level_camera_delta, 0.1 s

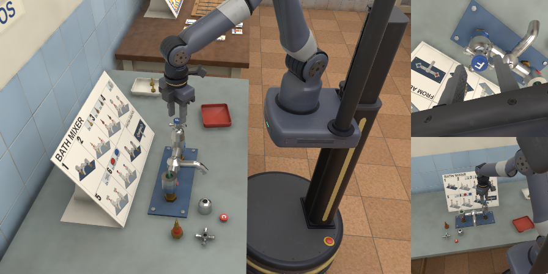R -73 710 901, -1 100 0, 72 1 -70, 40. Base. Camera 1732, 1 66 75, 100 -2 0

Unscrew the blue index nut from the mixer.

R500514499 B500500500
